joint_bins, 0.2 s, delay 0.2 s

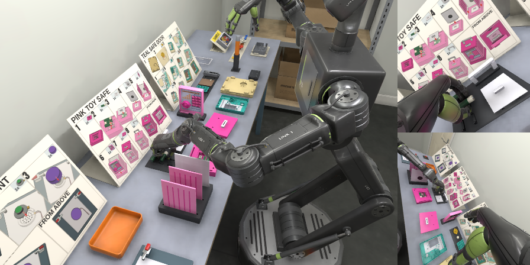R joints 81 87 -29 129 -71 95 -155, 301 -306 383, 1 1 -100, 92 39 1, 96, tips 15 -12 123, 21 106 124, 4 106 125, -13 107 122, -28 104 102. L joints 70 27 -93 84 33 -48 62, 597 56 22, 13 -4 -99, -95 29 -14, 21, tips 15 -29 124, 24 -65 125, 7 -64 125, -10 -41 66, -21 -39 59. Torso joints 416. Base. Camera 396 938 880, 5 -77 -64, -100 -7 -1

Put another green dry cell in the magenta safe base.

128 128 128 128 128 128 128 255 128 128 128 128 128 128 128 128 128 128 128 128 128 128 128 128 128 128 128 128 128 128 50 128 129 128 128 131 128 128 131 128 128 128 128 128 128 128 128 128 128 128
